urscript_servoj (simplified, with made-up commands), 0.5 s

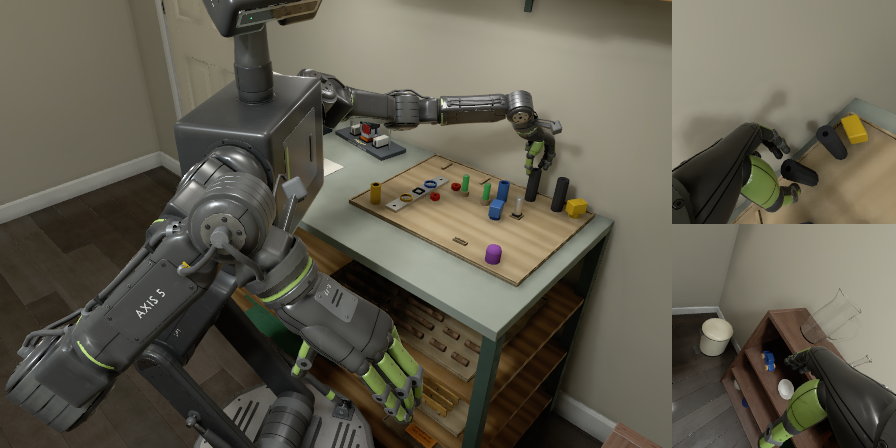R joints -34 75 79 119 90 -99 15, 315 -462 358, 0 0 -100, 100 0 0, 96, tips 15 -12 123, 21 106 124, 4 106 125, -13 107 122, -28 104 102. L joints 51 54 -35 58 35 -68 46, 571 597 111, 1 -1 -100, -64 -77 0, 44, tips 15 -17 124, 23 -76 126, 6 -76 125, -10 -41 66, -21 -39 60. Torso joints 440. Base. Camera 407 -826 801, -24 80 -55, 96 27 -1
right: servoj([-0.5968, 1.3176, 1.3830, 2.0736, 1.5637, -1.7241, 0.2565])
right: rq_move(0)
right: set_thumb([0.015, -0.012, 0.123])
right: set_index([0.021, 0.106, 0.124])
right: set_middle([0.004, 0.106, 0.125])
right: set_ring([-0.013, 0.107, 0.122])
right: set_little([-0.028, 0.104, 0.102])
left: servoj([0.8955, 0.9394, -0.6171, 1.0092, 0.6030, -1.1886, 0.8108])
left: rq_move(138)
left: set_thumb([0.015, -0.017, 0.124])
left: set_index([0.023, -0.076, 0.126])
left: set_middle([0.006, -0.076, 0.125])
left: set_ring([-0.010, -0.041, 0.066])
left: set_little([-0.021, -0.039, 0.060])
set_torso([0.440])
set_base([0.000, 0.000, 0.0000])

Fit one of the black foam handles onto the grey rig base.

left: servoj([0.8735, 0.9271, -0.6179, 0.9909, 0.5954, -1.1555, 0.8200])
left: rq_move(201)
left: set_thumb([0.015, -0.031, 0.124])
left: set_index([0.023, -0.066, 0.126])
left: set_middle([0.006, -0.066, 0.125])
set_base([0.000, 0.000, 0.0001])
